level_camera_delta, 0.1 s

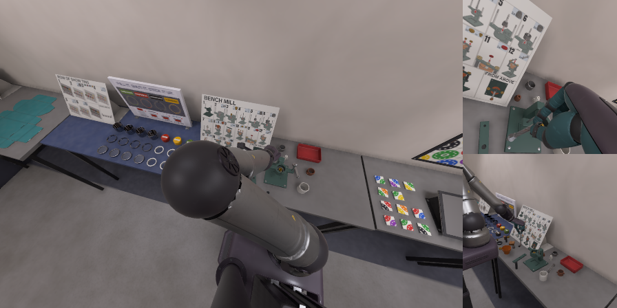R 164 657 368, 4 100 6, 59 -7 81, 0, tips 15 40 125, 16 55 126, 7 45 63, -10 42 56, -22 41 51. Base. Camera 1715, 0 85 52, 100 0 0

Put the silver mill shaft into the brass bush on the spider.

R570490504500487499501t501511496i502489496m500500500r500500500l500500500
